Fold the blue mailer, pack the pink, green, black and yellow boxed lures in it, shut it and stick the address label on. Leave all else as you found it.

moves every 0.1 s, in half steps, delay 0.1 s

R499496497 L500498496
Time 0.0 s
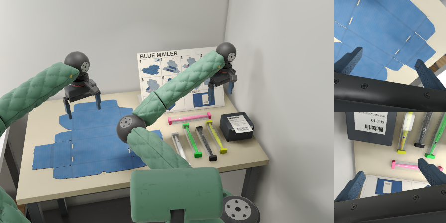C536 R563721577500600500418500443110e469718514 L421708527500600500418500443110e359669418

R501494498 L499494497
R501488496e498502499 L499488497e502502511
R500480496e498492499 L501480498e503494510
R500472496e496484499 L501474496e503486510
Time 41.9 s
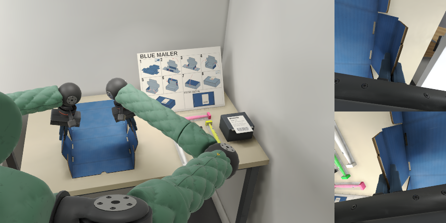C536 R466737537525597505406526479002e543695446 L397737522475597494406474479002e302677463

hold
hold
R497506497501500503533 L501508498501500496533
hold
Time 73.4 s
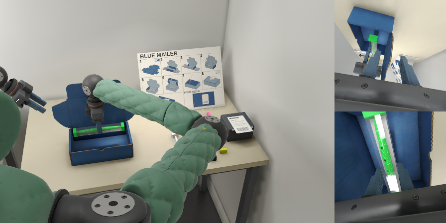C536 R432736534500600500522500402029e534679458 L379710537565574516477500597039e257649437

R503580497
R503574499e477534498
R503556499
R501538496500500500500
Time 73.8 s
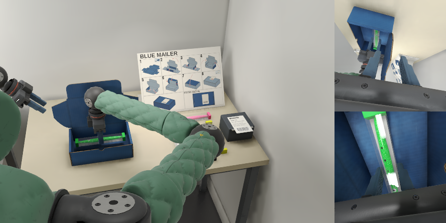C536 R432753534500600500522500402029e533685456 L379710537565574516477500597039e257649437

R500518496
hold
hold
hold
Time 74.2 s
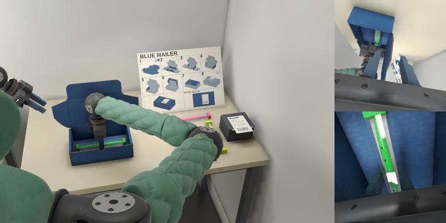C536 R432756533500600500522500402029e532687456 L379710537565574516477500597039e257649437

R503498499500500500510
hold
hold
hold
R501476496
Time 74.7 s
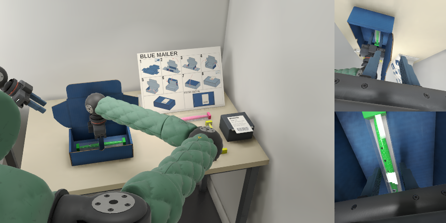C536 R432757533500600500522500402039e532687456 L379710537565574515477500597039e257649437

R502438494
R504410495
R505404493
R528414493e518462504
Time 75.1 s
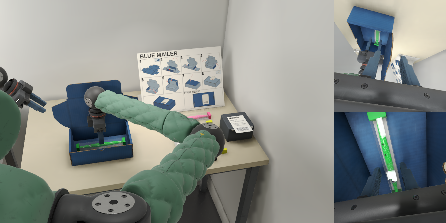C536 R433743533500600500522500402039e535680457 L379710537565574516477500597039e257649437

R567438491e543468488
R601466492e562482470
R620484491e570490460
R622494492e566492458
